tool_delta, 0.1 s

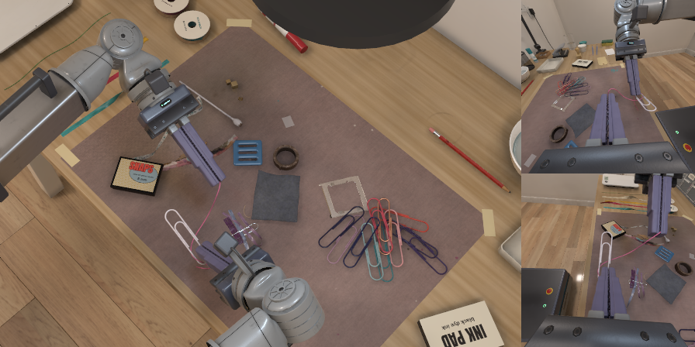R -76 969 366, -50 66 56, 75 0 66, 1. L -64 914 464, 58 42 -69, -77 1 -64, 1. Camera 1046, 0 89 46, 100 -1 0

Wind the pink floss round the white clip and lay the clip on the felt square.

R496514504500496500502 L516548496510508495504
